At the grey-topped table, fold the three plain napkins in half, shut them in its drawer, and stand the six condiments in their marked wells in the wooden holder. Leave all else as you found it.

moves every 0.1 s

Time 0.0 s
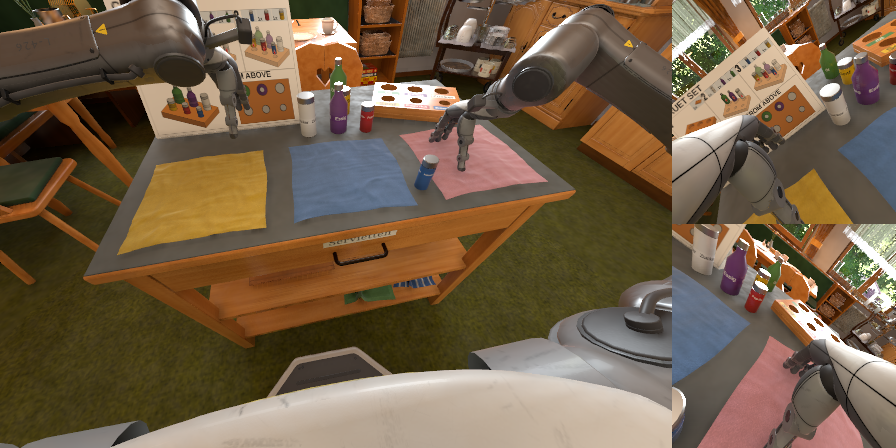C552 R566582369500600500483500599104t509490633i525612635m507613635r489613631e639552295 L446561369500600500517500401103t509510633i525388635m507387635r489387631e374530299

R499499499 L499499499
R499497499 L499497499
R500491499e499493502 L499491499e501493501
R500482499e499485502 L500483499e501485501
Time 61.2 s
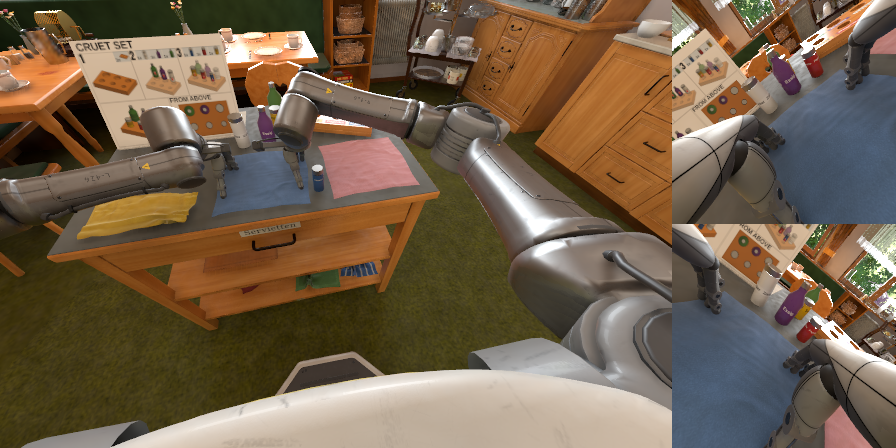C552 R467610384500600500478500597104t509490633i525613635m507613635r489613631e560560344 L420610376500600499512499401103t509510633i525389635m507387635r488387632e361559285

Rt501506501i500495501m500496500r500496500 Lt501494501i500502500m500504500r500503500
Rt501507501i500494501m500495500r500495500 Lt501493501i500504500m500505500r500505500
Rt501506500i500494500r500495500 Lt501494500m500506500
Rt501504500i500496500m500494501r500495500 L501500499t501496500i500499499m500506501r500504500
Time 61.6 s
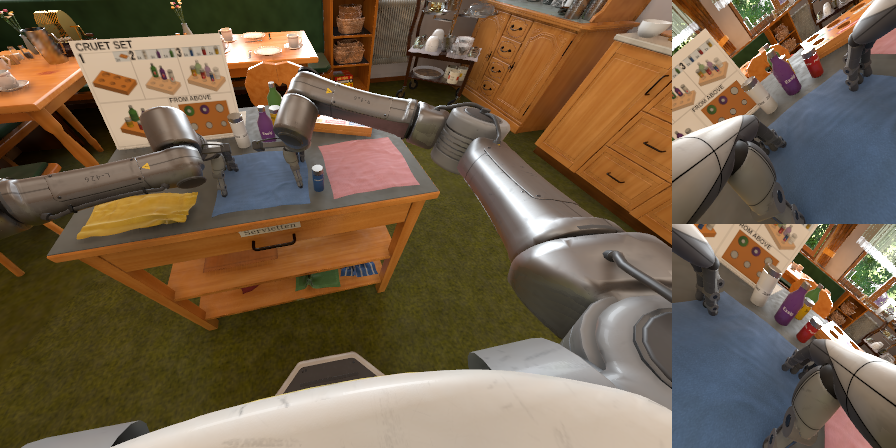C552 R467610384500600500478500597095t510497634i525605636m507611635r489608631e560560344 L420610376500600499512499401093t510503634i525395637m507392635r489392632e361559285

Rt501504500i500496500r500495500 Lt501496500m500506501r500504500
Rt501505500i500496500m500494500r500495500 Lt501495500m500506500r500504500
Rt501505500i500496500r500495500 Lt501495500i500493498m500505500r500504500
Rt501505500i500496500m500494500r500495500 Lt501495500m500505500r500504500
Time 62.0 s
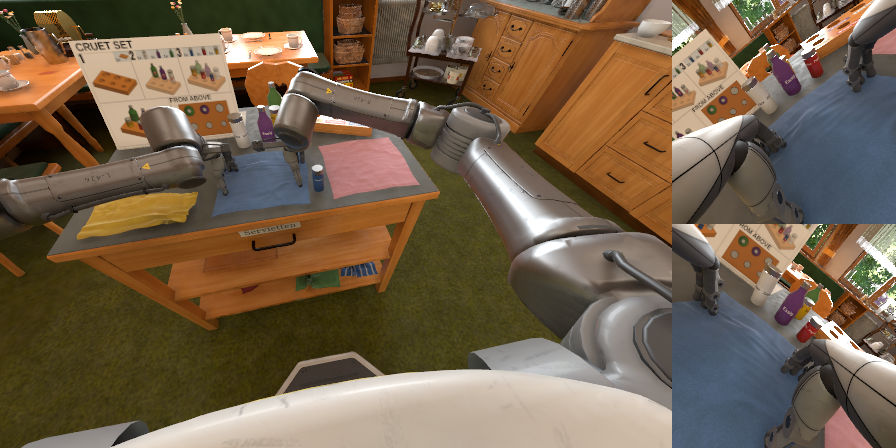C552 R467610384500600500478500597085t511503634i525600636m507608635r489601631e560560344 L420610376500600500512500401086t511497634i524393637m507395635r489397631e361559285

Rt501505500i500496500m500494501r500495500 Lt501495500m500506500r500504500
Rt501505500i500496500m500494501r500495500 Lt501495500r500505500
Rt501505500i500496500r500495500 Lt501495500r500505500
Rt501505500i500496500r500495500 Lt501496500m500506500r500505500
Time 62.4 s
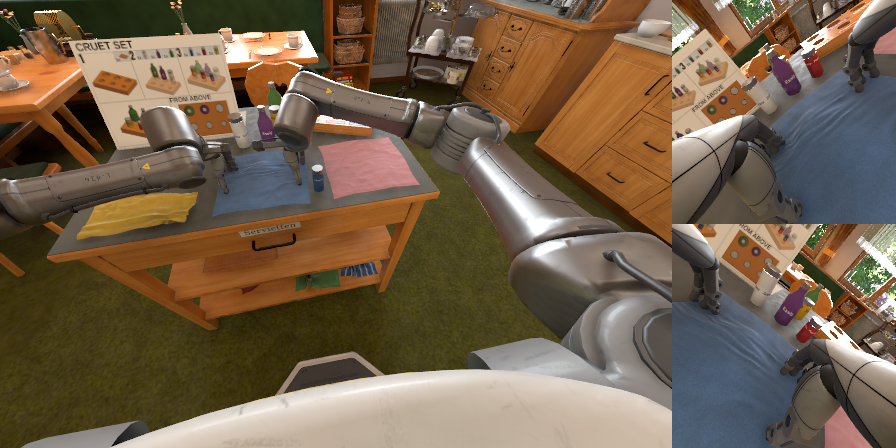C552 R467610384500600500478500597075t512509634i525595636m507607635r489594631e560560344 L420611376500600499512499401081t512491634i525390636m507397635r489403631e361559285

Rt501504500i500496500m500495500r500495500 Lt501496500r500505500
Rt501504500i500496500r500495500 Lt501496500m500506500r500505500
Rt501504500i500496500m500494500r500495500 Lt501496500m500506501r500505500
Ri500496500m500494501r500495500 Lt501496500r500505500
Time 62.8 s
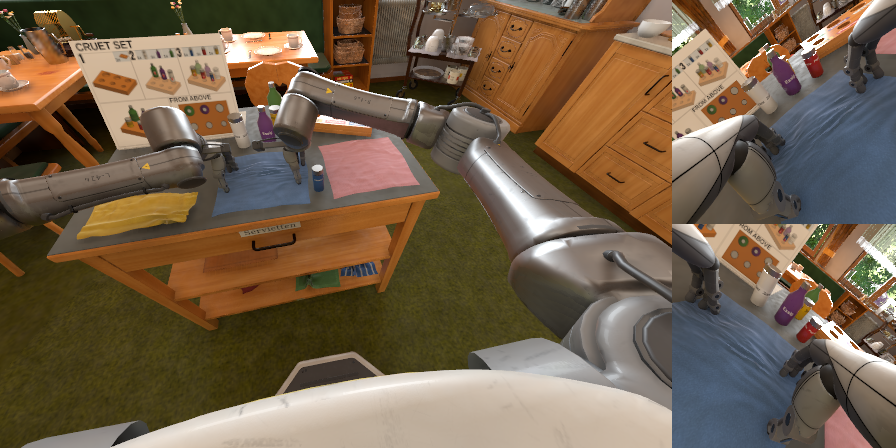C552 R467610384500600500478500597067t513514634i525592636m507603635r489588631e560560344 L420610376500600499512499401075t513486634i525390636m507400635r489409631e361559285

Rt501503501i500496500m500494501r500495500 Lr500505500
Rt500503500i500495500r500495500 Lt500497500m500505500r500505500
Rt500503500i500495500r500495500 Lm500505500r500505500
Rt500503500i500495500r500495500 Lt500498500r500505500
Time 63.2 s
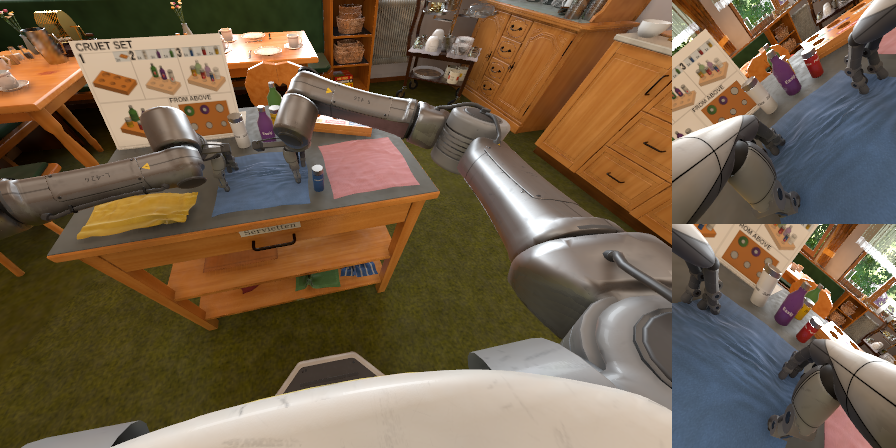C552 R467610384500600500478500597060t513518634i525586636m507603635r489582631e560560344 L420610376500600500512500401071t513483634i525390636m507401635r489416631e361559285

Rt500503500i500495500r500495500 Lt500498500m500505500r500505500
Ri500495500r500495500 Lt500498500r500505500
Rt500503500i500495500m499500500r500495500 Lt500498500m500505500r500505500
Rt500503500i500494500r500495500 Lm500505500r500505500
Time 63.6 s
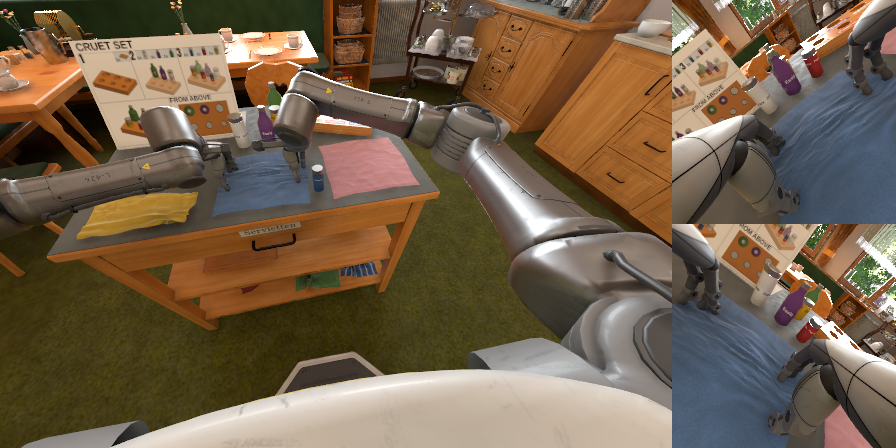C552 R467610384500600500478500597055t514521634i525581636m507603635r489575631e560560344 L420610376500600500512499401068t513481634i525390636m507402635r489422631e361559285

Ri500494500r500495500 Lt500498500r500505500
Rt500503500i500493500r500495500 Lm499505500r500505500
Rt500503500i500498499r500495500 Lt500498500r500505500
Rt501503500r500495500 Lm500505500r500505500
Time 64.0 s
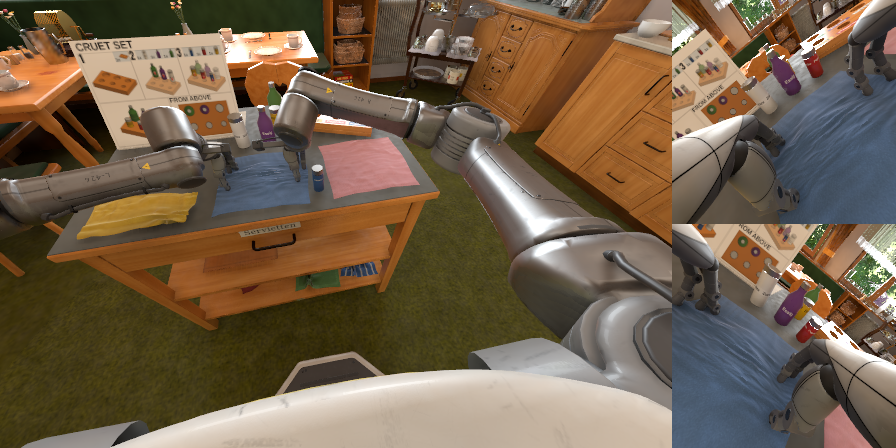C552 R467610384500600500478500597051t514524634i525580636m506603635r489569631e560560344 L420610376500600499512499401065t514479634i525390636m506404635r489429632e361559285

Rt501503500r500495500 Lt500498500r500505500
Rt501503500r500495500 Lm500505500r500505500
Rt500503500r500495500 Lt500498500m500505500r500506500
Rt500503500r500495500 Lr500506500
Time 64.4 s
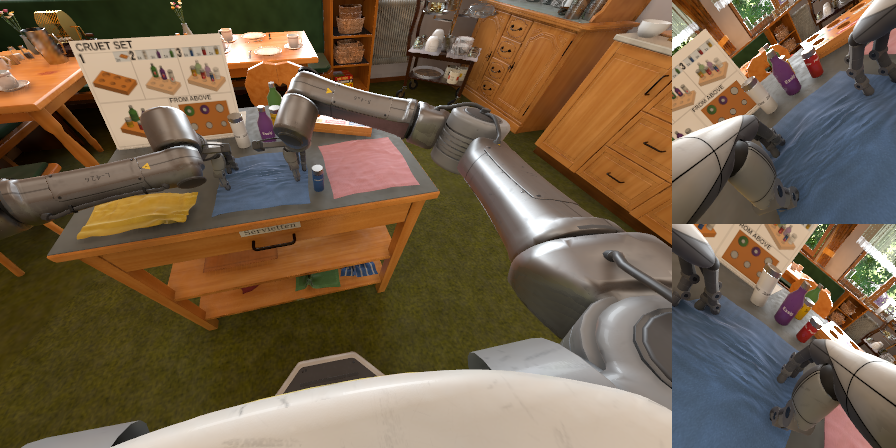C552 R467610384500600500478500597047t515528634i525578635m506604635r489562631e560560344 L420610376500600499512499401062t514477634i525390636m507406635r489436632e361559285

Rt500503500r500495500 Lt500498500m500505500r500506500
Rt501503500r500495500 Lr500506500
Rt501503500r500495500 Lt500498500m500505500r500506500
Rt501503500r500495500 Lt500498500r500506500
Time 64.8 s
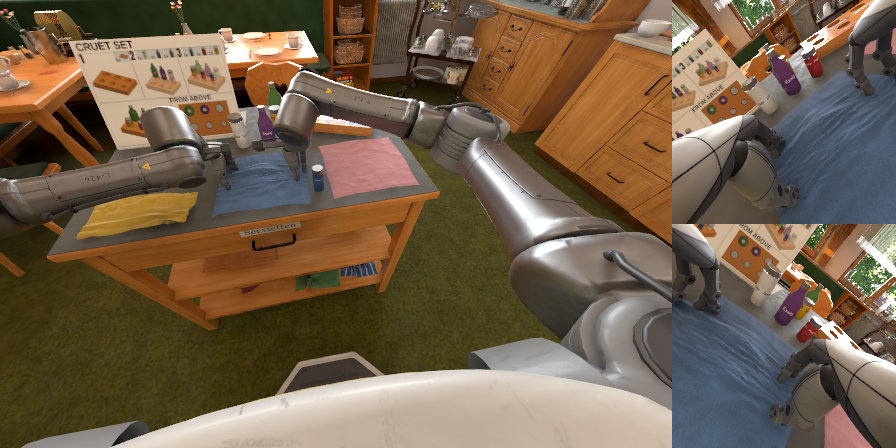C552 R467610384500600500478500597044t515531634i525578635m506604635r489556631e560560344 L420610376500600499512499401060t514475634i525390636m507408635r489443632e361559285

Rr500495500 Lt500498500m500505500r500506500
Rt500503500 Lt500498500
Lt500498500m500505500
Rt500503500 Lt500498500
Rt500503500 Lt500498500m499505500
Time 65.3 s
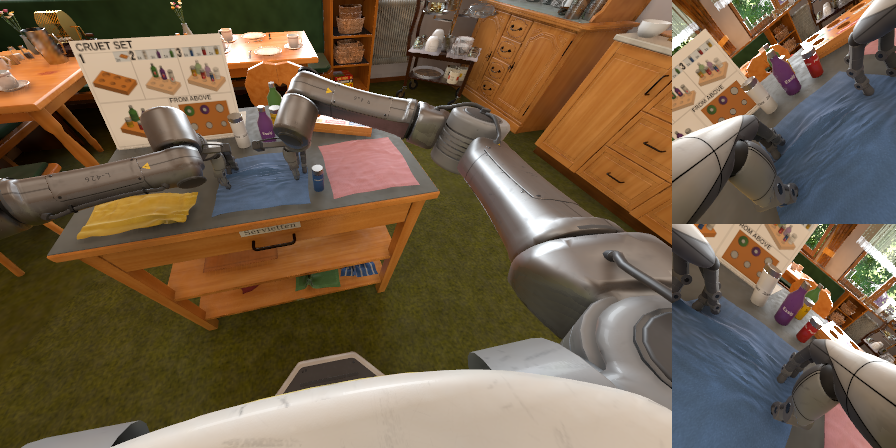C552 R467610384500600500478500597041t516534634i525578635m506604635r489552631e560560344 L420610376500600499512499401056t515473634i525390636m507411635r489448632e361559285

Rt501504500 Lt500498500
Lt500497500m500505500
Rt501505500 Lm500504500
Lt500497500m500504500
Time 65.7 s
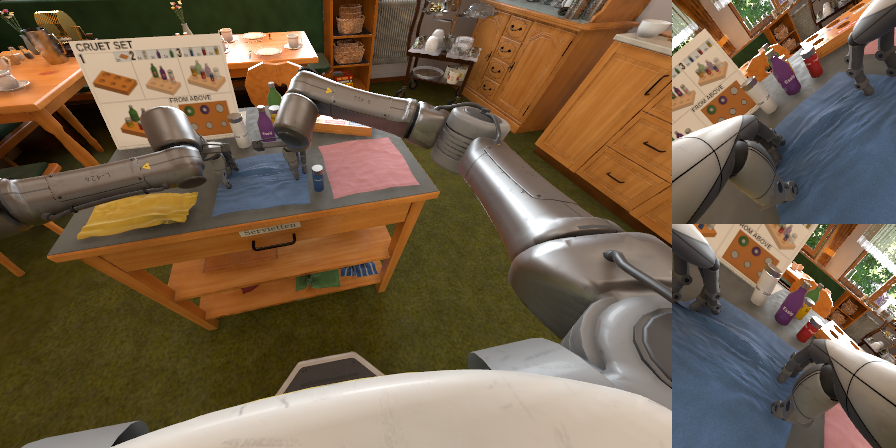C552 R467610384500600499478501597040t516535635i525578635m506604635r489552631e560560344 L420611376500600499512499401051t515470634i525390636m507415635r489448632e361559285

Rt501506499 Lm500504500
Rt501507499 Lt500497500m500504500
Rt501507499 Lm500504500
Lt500497500m500504500
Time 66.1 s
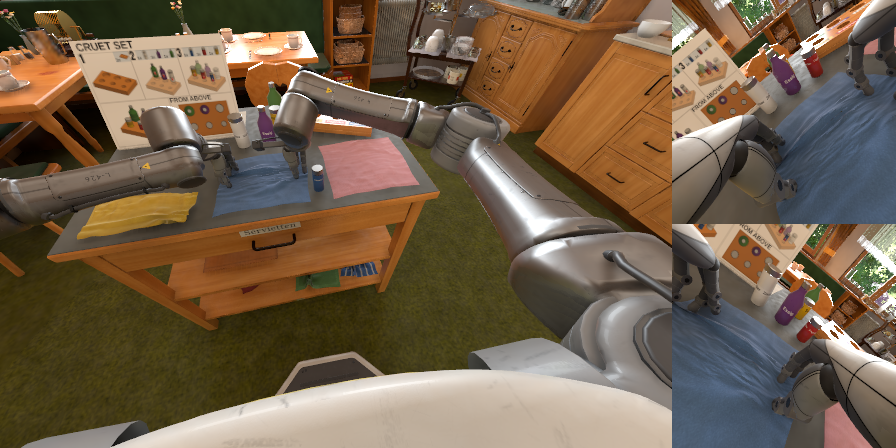C552 R467610384500600499478501597035t517540635i525578635m506603635r489552631e560560344 L420611376500600499512499401047t516467634i525390636m507418635r489448632e361559285

Rt501505499 Lm500504500
Rt501505499 Lt500497500m500504500
Lm499505500
Rt500503500m500501500 Lt501497500
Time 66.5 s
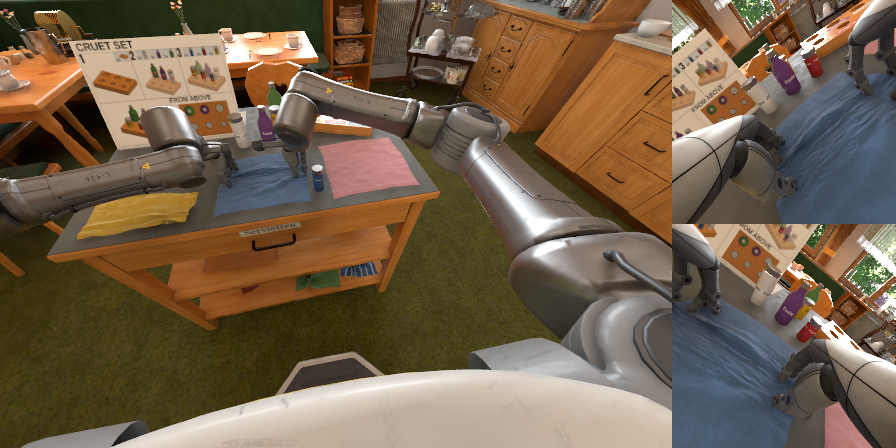C552 R467610384500600499478501597030t518544634i525578635m506603635r489552631e560560344 L420610376500600499512499401043t516465634i525390636m507420635r489448632e361559285

Lt500497500m500505500
Rt500502500 Lt500497500m500505500
Rt501503500 Lt501497500m500505500
Rt501504500 Lt501497500m500505500
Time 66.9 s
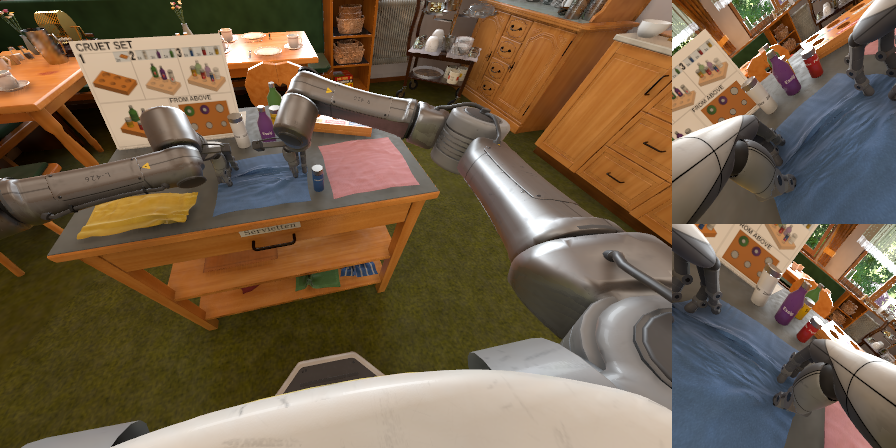C552 R467610384500600499478501597029t518546635i525578635m506604635r489552631e560560344 L420610376500600499512499401038t517461634i525390636m507423636r489448632e361559285

Rt500503500m500499500r499508501 Lt501497500m500501500
Rt501512495i499494499m500495500r500533500 Lt500497500
Rt503523489i499487497m500491500 Lt501497500
Rt503528485i498483496m500489500 Lt501497500
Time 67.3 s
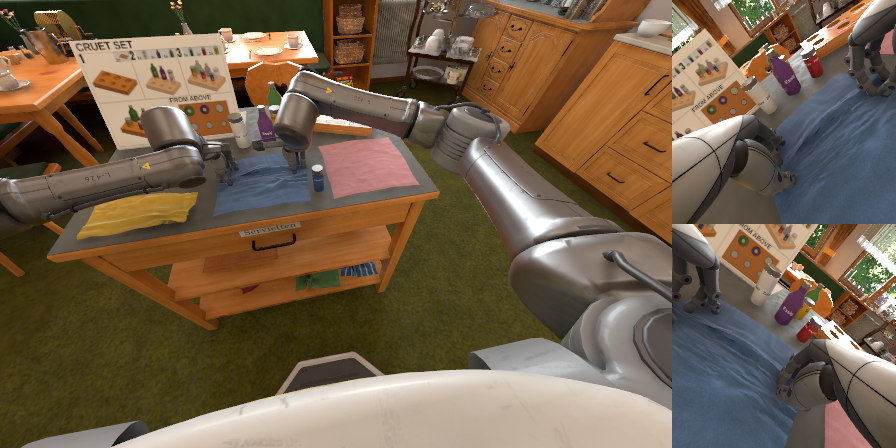C552 R467610384500600499478501597009t521561629i525571634m506601635r489582632e560560344 L420610376500600499512499401035t517458634i525390636m507423635r489448632e361559285

Rt501518490r500506499 Lt501497500
Rt500514492m500492500r500501500 Lt501497500
Rt497485506i500501501m500499500r500496500 Lt501496500
Rt497487506i500499501m500497500r500495500 Lt501496500
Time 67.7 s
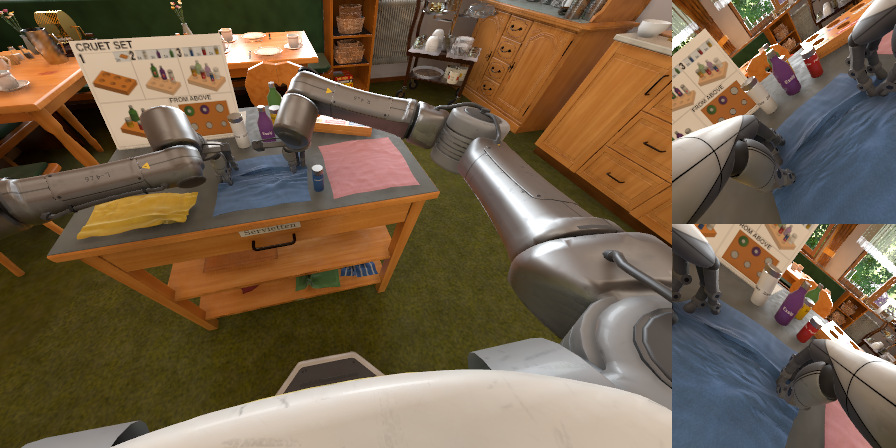C552 R467610384500600499478501597010t520557631i524572635m506595635r489582631e560560344 L420610376500600499512499401032t517456635i525390636m507423636r489448632e361559285

Rt498489505i501498501m500495500r500495500 Lt501495500
Ri501497500r500495500 Lt501492497i500502501m499503499r499476502
Ri500496500m500495501r500495500 Lt502480491i500510502m499507498r500464500
Ri500495500m500495500r500495500 L501499500t504471485i499517503m499510497
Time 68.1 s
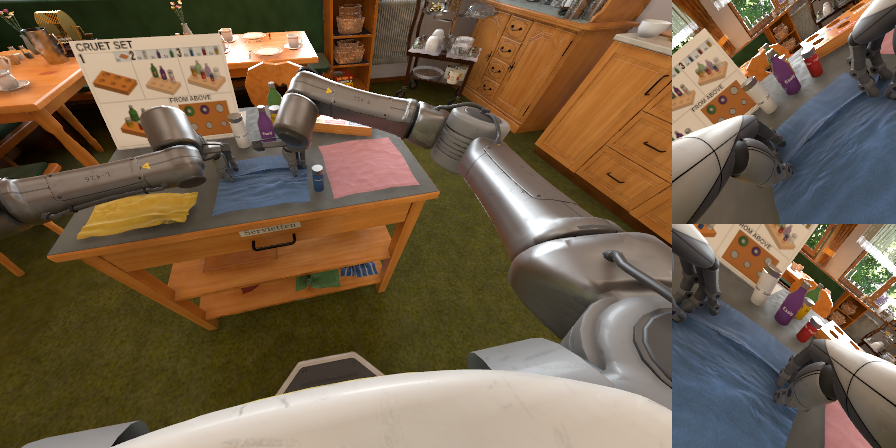C552 R467610384500600499478501597014t518550634i525570635m506590635r489576631e560560344 L420610376500600499512499401014t520441630i525395637m506426635r488422633e361559285

R501499499m500495500r500495500 Lt502477488i499516503
Ri500494500m500495500r500495500 L501499498t500489494
Ri500494499m500496500r500495500 Lt498498500i500508501
Ri499493499m500496500r500495500 Lt497501501
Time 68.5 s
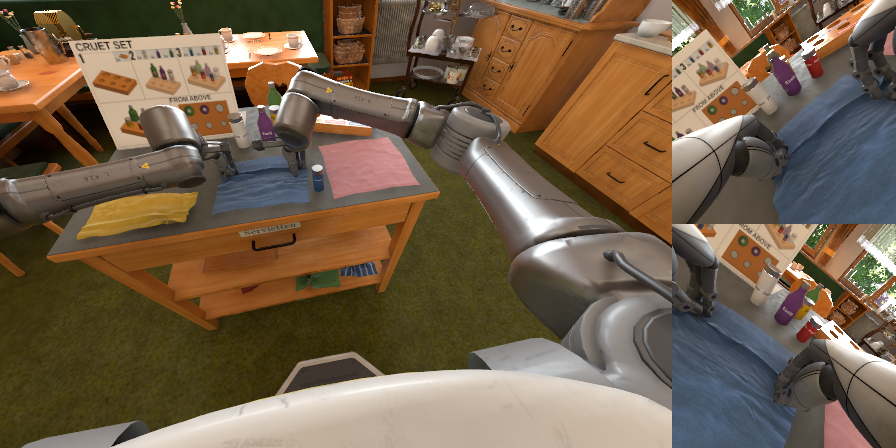C552 R468610384500600499478501597008t518550634i525564635m506584635r489569631e560560344 L420610376500600499512499401000t523426622i524405639m506433633r489412632e361559285

Ri499494499m500495500r500495500 Lt497501501m500501500
Rt500498500r500495500 Lt498499500i500505500r500501500
Ri500495500m500495500r500495500 Lt498499500
Rm500495500r500495500 Lt498499499m500501500
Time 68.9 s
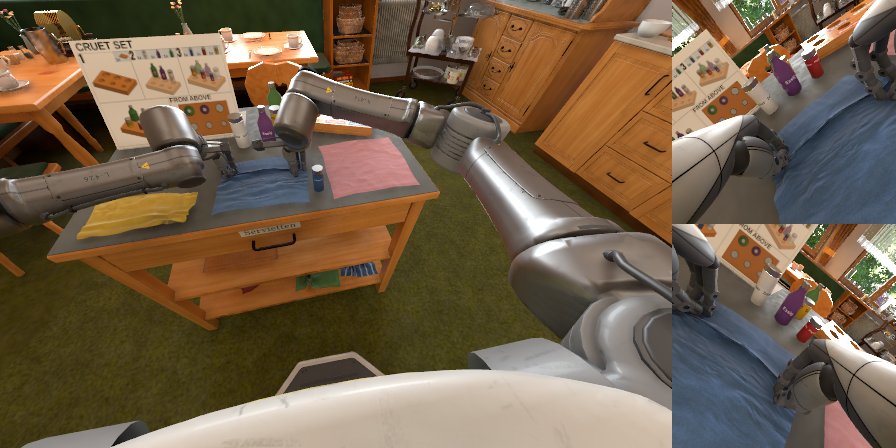C552 R468610384500600499478501597006t518547635i525560636m506579635r489563631e560560344 L420610376500600500513499401000t523426623i524405639m506434633r489413632e361559285

Rt500499500i500495500m500495500r500495500 Lt498499499
Ri500494499m500495500r500495500 Lt498499499
Ri500493499m500495500r500495500 Lt495525513i501488497m501497503r500503499
Ri500494499m500495500r500495500 Li501490497m501500503r500505499
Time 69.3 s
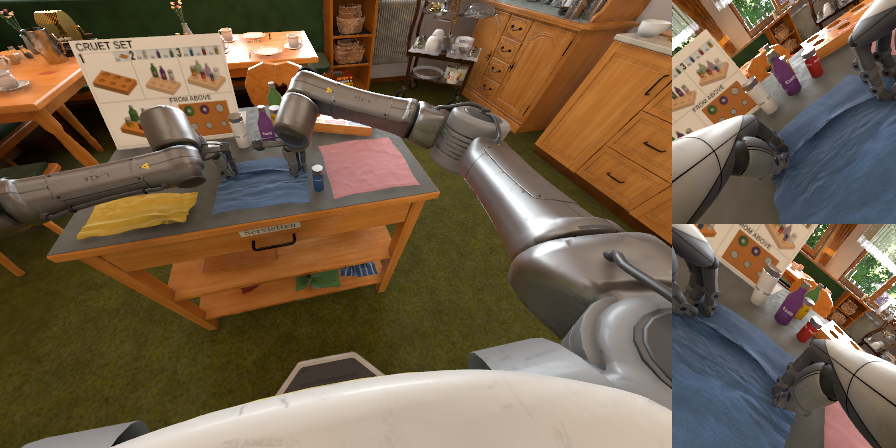C552 R468610384500600499478501597004t517545635i526556636m506574635r489556632e560560344 L420610375500600499512499401005t521438631i525401637m506433635r489415631e361559285

Rm500495500r500494500 Lt496519508r500505500
Rm500495500 Li500500499m500505500r500505500
R501500499m500494500 Li500503500m500505500r500505500
Ri499497499m500494499 Li500504500m500505500r500505500
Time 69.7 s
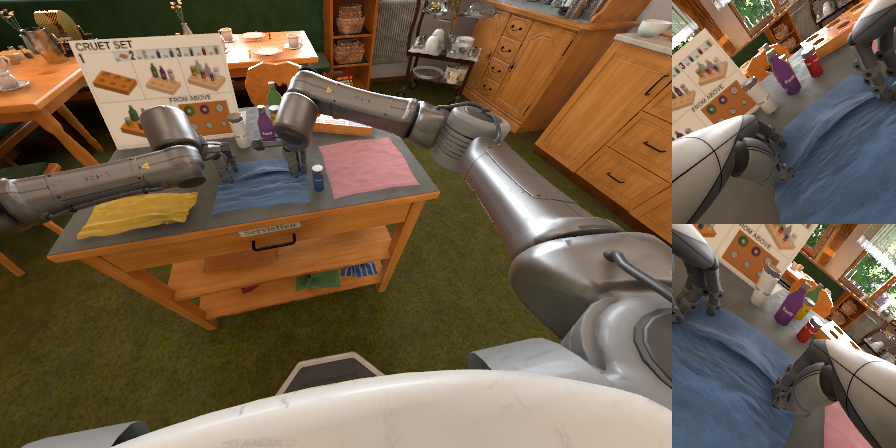C552 R467610384500600499478501597002t517544635i526554636m507570636r489551632e560560344 L420610375500600499512499401014t519448634i525399636m507438635r489422631e361559285

Rm500494499 Li500504500m500505500r500505500
Rm500494499 Li500504500m500506500r500505500
Rm500494500 Li500504500m500506500r500505500
Li500504499m500506499r500505500
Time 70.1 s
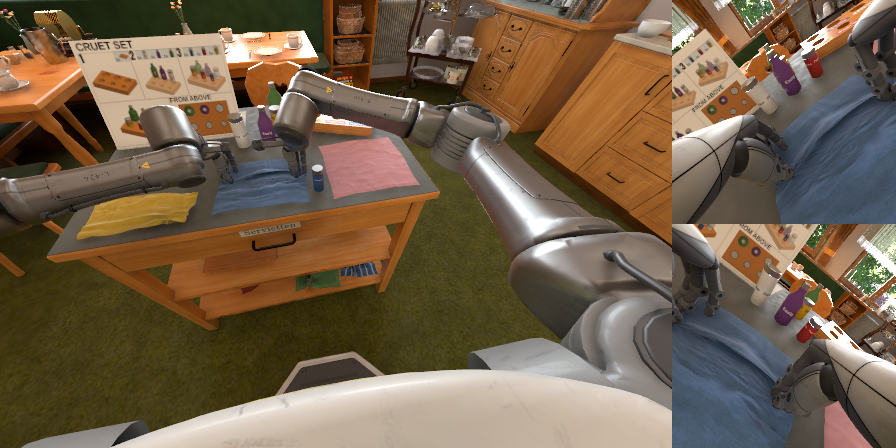C552 R467610384500600499478501597000t517544635i526554636m507565636r489551632e560560344 L420610375500600499512499401010t518450634i525404636m507443637r489428631e361559285

Rt501513496i497492497m500497498r500502500 Li500504500m500507499r500505500
Rt503524490i496486494m499494496r500501500 Lt500501500i500505500r500505500
Rt504534484i494481491m499492496 Lt500501500i500506500m499502499r500505500
Rt504532484 Lt500501500r500505500
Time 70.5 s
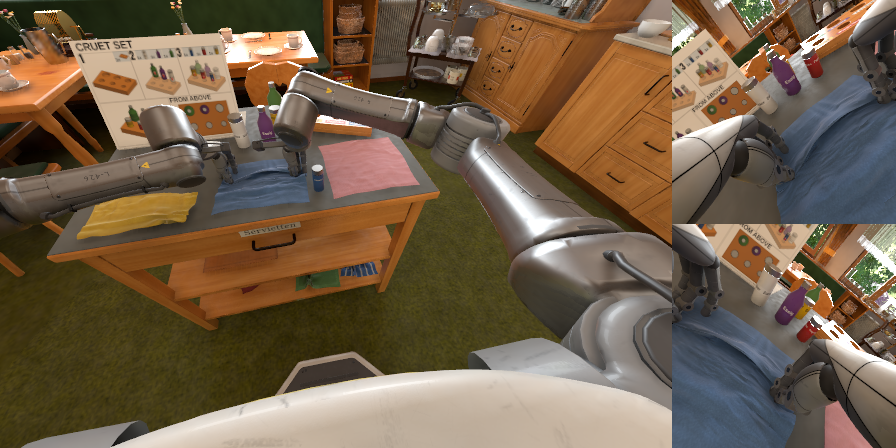C552 R467610384500600499478501597000t519550633i528553636m506558632r489552632e560560344 L420610375500600499512499401007t518452635i525411635m507445636r489435631e361559285

Rt503528486i492482492 Lt500501500i500505500r500505500
Rt503528486i492480491 Li500505500r500505500
Rt503528486 Li500505500r500505500
Rt503528485 Li500505500r500505500
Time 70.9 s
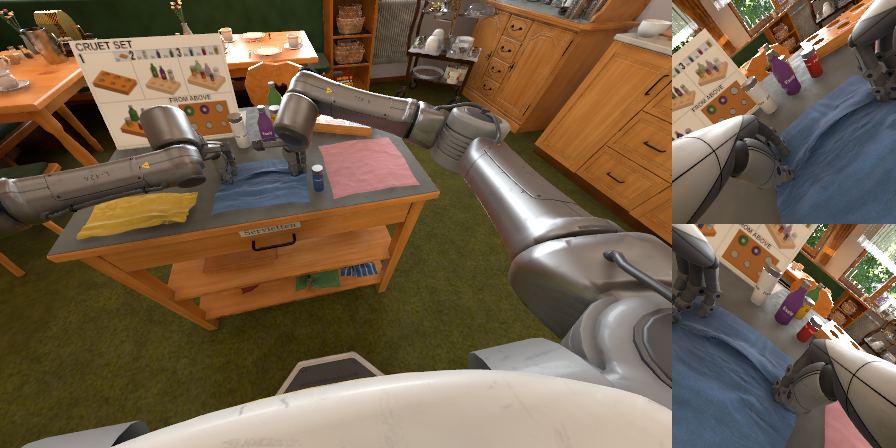C552 R468610384500600499478501597000t519551633i527555636m506557632r489552632e560560344 L420610375500600499512499401005t518452634i525416635m506445636r489441631e361559285

Rt503528486 Lt500501500i500505500r500505500
Rt503528486 Li500505500r500505500
Rt503528486 Li500505500r500505500
Rt503528486 Lt500501500i500504500
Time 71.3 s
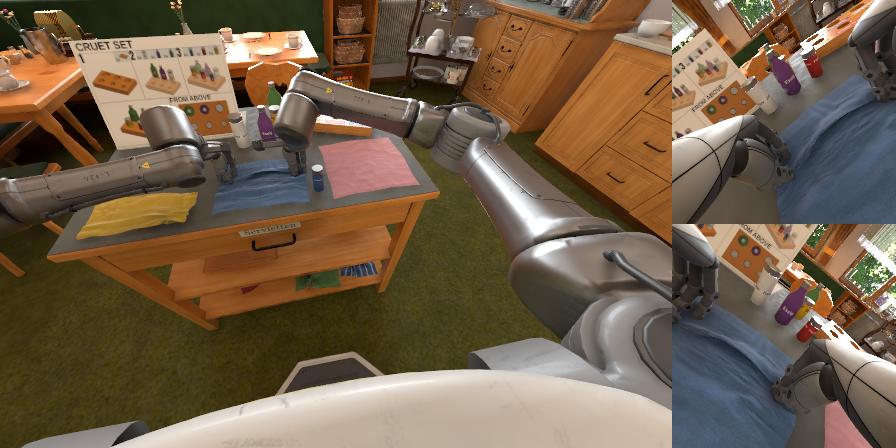C552 R468610384500600499478501597000t519551634i527554636m506557632r489552632e560560344 L420610375500600499512499401002t518452634i525423635m506445636r489447631e361559285

Rt503528486 L501499500i500504500
Rt503528486 Li500504500
Rt503528486 L501499500501500501500t500501500i500504500
R501498499501500500500t503528486 Lt500501500i500504500
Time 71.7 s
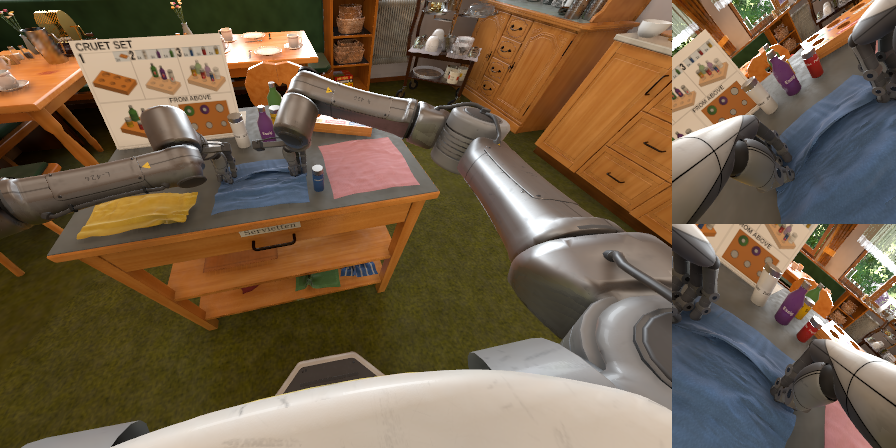C552 R468610384500600499478501597000t519551634i528555636m506557632r489552632e560560344 L420610376500600500512500401000t518453634i525428635m506446636r489448631e362559285

Rt503528486 Li500504500
Rt503528485r500499500 Lt500502500i500504500
Rt503528485 Li500505500
Rt503528485 L500498499i500505500
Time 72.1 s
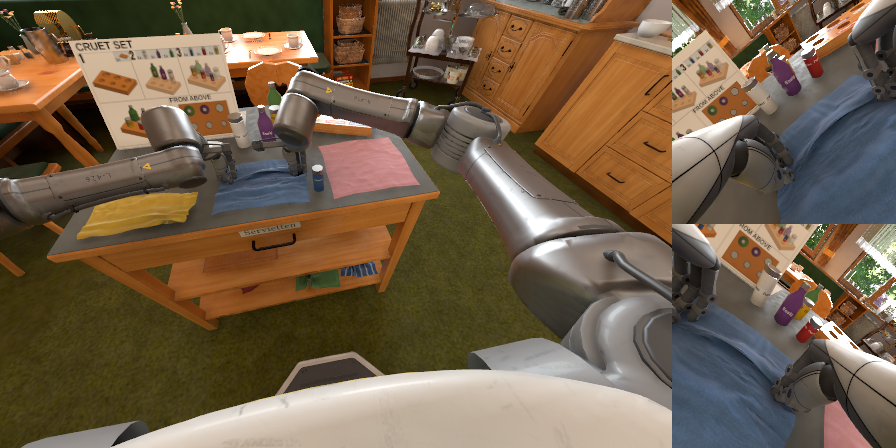C552 R468610384500600500478500597000t519551634i528555636m506557632r489551632e560560344 L420610376500600500512500401000t518454634i525434635m506446636r489448631e362559285

R501498499t503528486 Lt500502501i500505500
R501497499t503527486 L501497499i500505500
R501496499t503527486 L502496499i500505500
R501494499t503528486 L501494499i500505500
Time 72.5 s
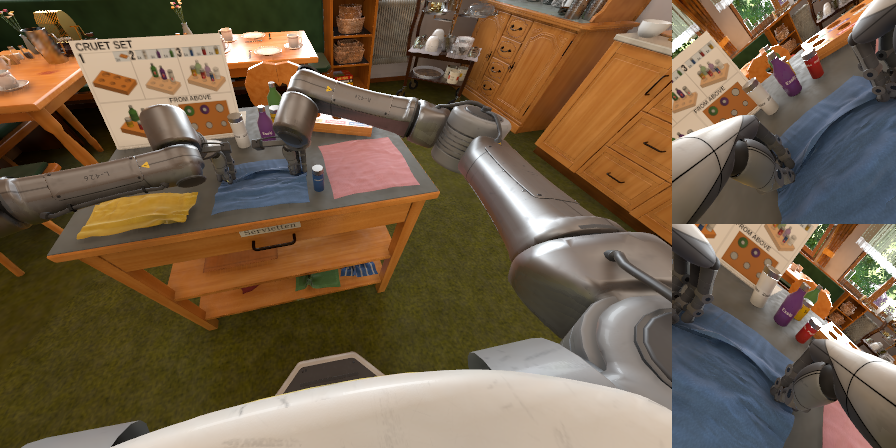C552 R468609384500600500478500597000t519551634i528555636m506557632r489551632e560560344 L420609376500600500512500401000t518455635i525440636m506446636r489448631e362559285

R501493499t503528486 L501492499t500501500i500505500
R501491499t503528485 L501490499i500505500
R501490499t503528485m500498499 L501489499i500506500
R501488500t503528485 L501488500i500506499
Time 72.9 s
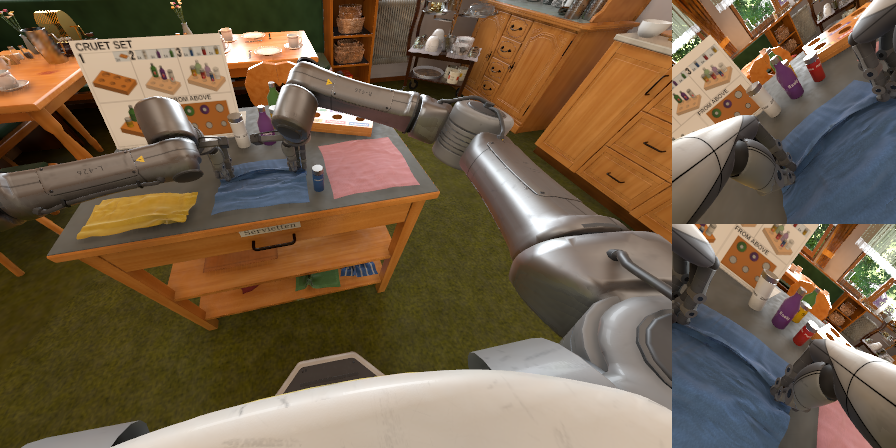C552 R468606384500600500478500597000t519552634i528555636m506557632r489551632e560558344 L420606375500600500512500401000t517457635i526445636m506446636r489448631e361557285

R501488499t503527486 L501488500t501487496i498507497m500504498
R501492499t501511495i495491496m500502502r500504500 L501492499t503475490i496512494m500507496
Rt501505497i497495498m501504502 Lt504467484i495516492m499509495
Rt500500498i498497498m501505502 Lt502481492i498511495m500503497r500496500
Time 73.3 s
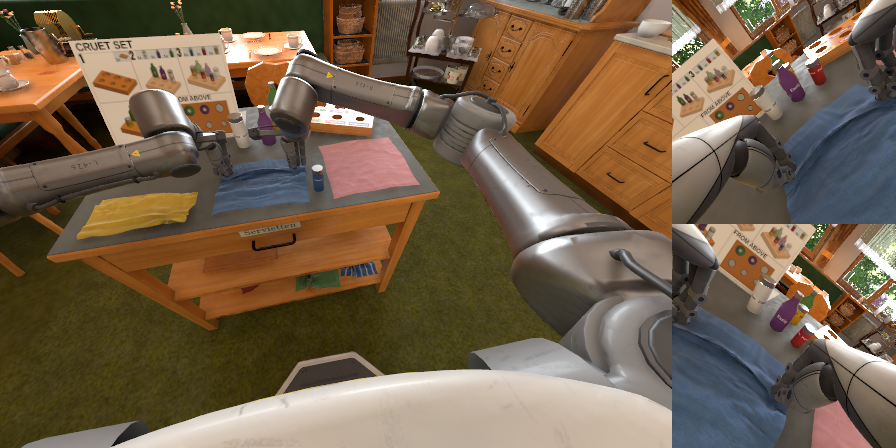C552 R468603384500600500478500597000t519550633i527557636m506560634r489555631e560556344 L420603375500600500512500401000t518451633i527445636m505449634r489448631e361555285

Rt500498499i499497499 Lt502483493i497511495m500503498
Lt502489496i496508497m501500500
Rt500500499 Lt501495498i497505498m500499501
Lt500502499i499502499m500497501
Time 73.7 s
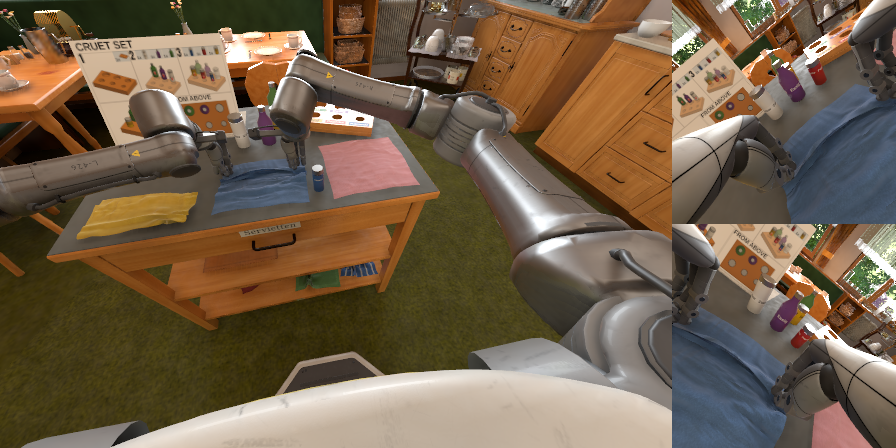C552 R468603384500600500478500597000t518547633i527556636m507563635r489555632e560556344 L420603375500600500512500401000t518452634i526443636m506448634r489444631e361555285

hold
Lt500500499m500498501
R499499501500499500500t499496501i500503501m500504501r499505500 L501499500t499504501i500498501m500494502r500496501
R497499502t497483502i501515502m500513501r499516501 L501499502500501500500t497517502i503485502m500481503r499484501
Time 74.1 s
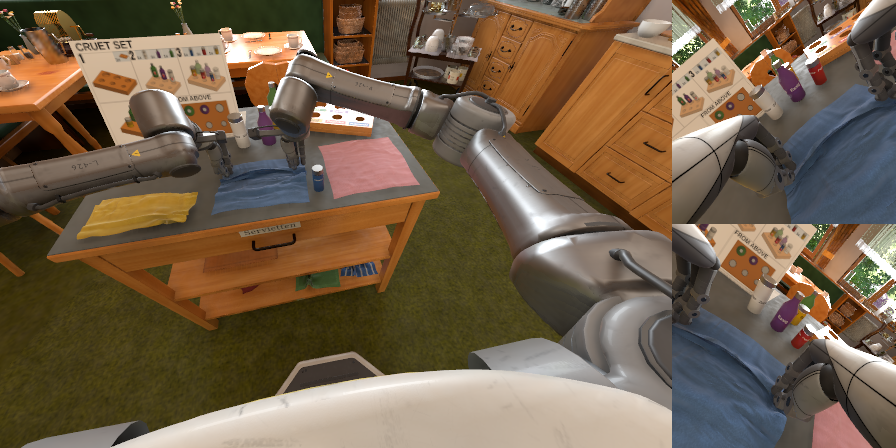C552 R467603384500600500477500597001t518544633i527558637m507565635r489558631e560556344 L420603376500600500512500401000t517456633i526442636m506443635r489442632e361555285

R495499503t495471501i501526501m500520501r500526501 L501499503t495529501i501471502m500469503r500472501
R495499503t496473500i501525500m500517500r500519500 L502499503t496526500i501475499m500479500r500479500
R496499503500499500500i499516499m500510500 L502499502i498486498m500488498r500490499
R497499503t499494499i498507498r500508499 L501499502500501500500t499505499i498495498m500495498r500494499
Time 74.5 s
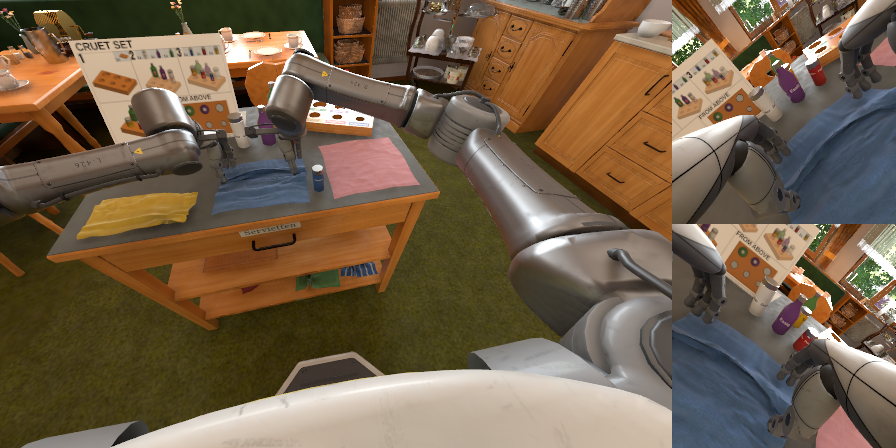C552 R465604386501600499476501597053t513515634i527585637m507585636r488580632e558556344 L420604377500600500511500401052t513484634i526415636m506417636r489418632e362555286

R498499502t500499500 L501500501r500496499
Ri499501499
R500500500r500501500 L501501499i500501500
R500501499t500501501i499499500 L501502499t500500501
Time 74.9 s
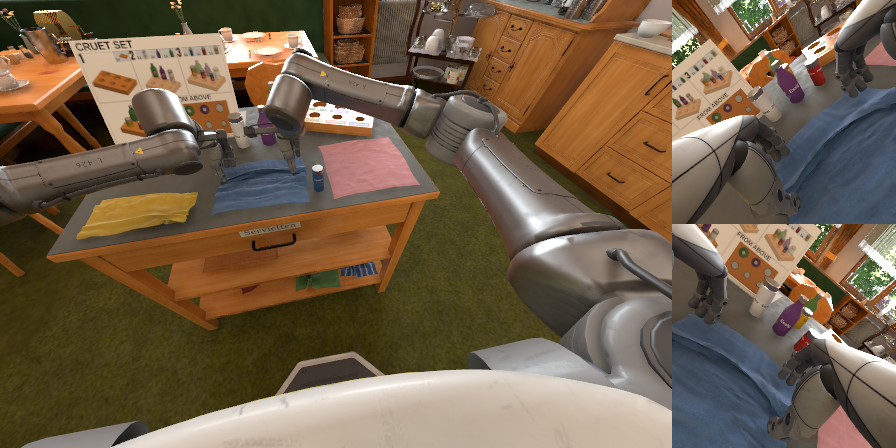C552 R464604386500600500476501597054t513515634i525586636m507585636r488586631e557556345 L420604378500600499511500401054t513485634i525414636m506414635r489414631e362556286

R500504499t500501500 L501504500
R501506499 L501505500t500499500
R501507499 L501506499
R502508499 L501507499
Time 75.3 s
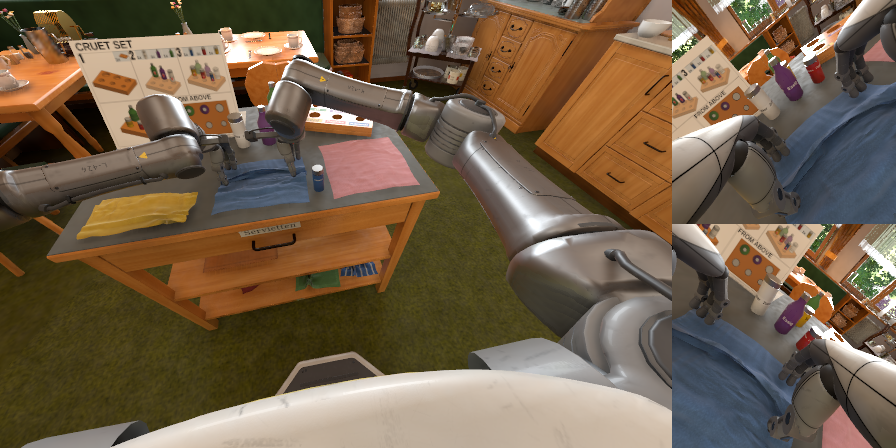C552 R464606386500600500476501597053t513516634i525586636m507585636r488586632e556557344 L420607378500600499511499401053t513484634i525415636m506414635r489414631e362557286

R501508499 L501506499
R501507499 L501505499
R501504499 L501504499
R501503499 L501503499
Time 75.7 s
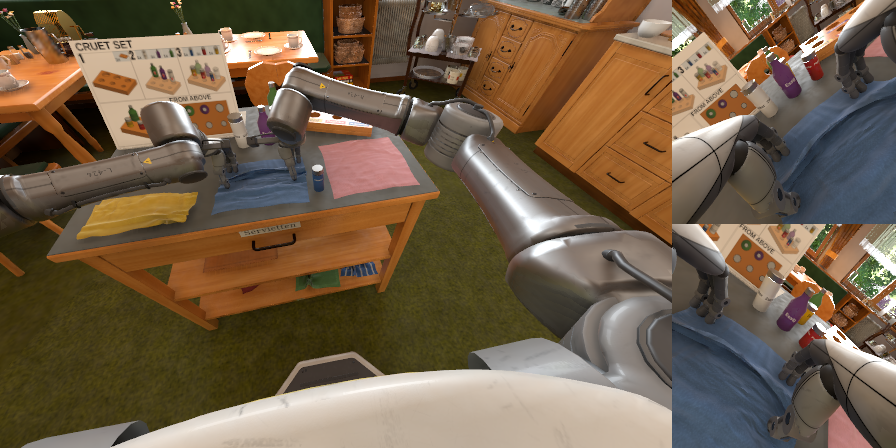C552 R464609386500600499476501597053t513516634i525586636m507585636r488586632e557559344 L420609378500600499511499401053t513484634i525415636m506414635r489414631e362559286

R501502500 L501503499
R501502500 L501502499
R501502499 L501502499
R501502499 L501501499
